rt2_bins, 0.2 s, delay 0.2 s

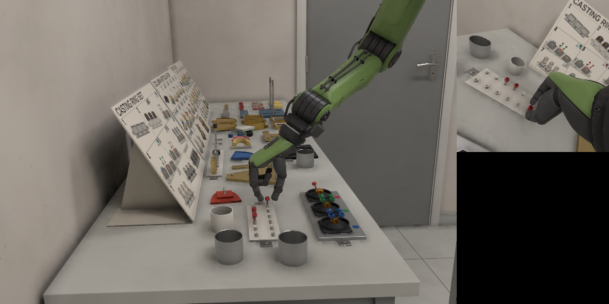R 354 -397 34, 4 5 -100, 76 -65 0, 7, tips 15 31 125, 15 63 126, 6 43 74, -10 40 66. Base. Camera 985 229 406, -61 -74 -28, -76 65 -4

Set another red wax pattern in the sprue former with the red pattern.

0 128 128 128 128 128 128 255 128 130 128 128 125 128 128 128 128 128 128 128 128 128 128
